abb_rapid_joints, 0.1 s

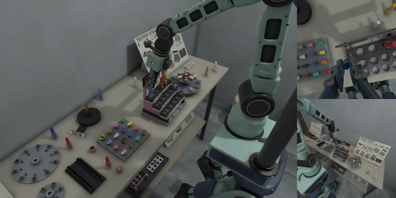R joints -26 2 -17 124 0 40 7, 441 63 216, 24 3 -97, 4 -100 -2, 13. Torso joints 313. Base. Camera -21 687 796, 46 -60 -65, -79 -61 0
MoveAbsJ [-25.9,2.1,-17.1,124.0,0.1,40.3,6.6], vmax, fine, tool0;
g_MoveTo 12.8;
Set_torso [312.8];
Set_base [0.0,0.0,0.0];

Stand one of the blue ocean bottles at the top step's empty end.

MoveAbsJ [-22.1,3.8,-19.3,123.2,3.8,39.6,-3.2], vmax, fine, tool0;
g_MoveTo 7.9;
Set_base [-0.2,0.2,0.0];
